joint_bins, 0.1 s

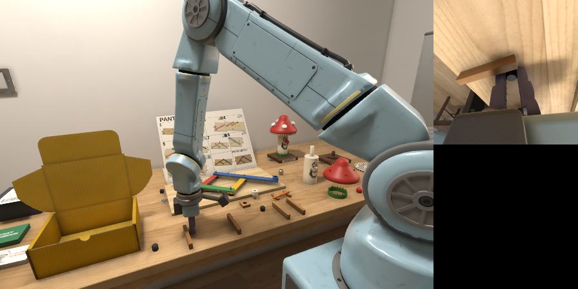R joints 60 48 4 122 -17 13 -38, 294 -354 15, 0 0 -100, -14 -99 0, 15. Torso joints 510. Base. Camera 377 144 403, -30 -91 -29, -94 33 -5

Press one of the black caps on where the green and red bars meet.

129 125 129 128 127 131 127 0 128 128 128 128
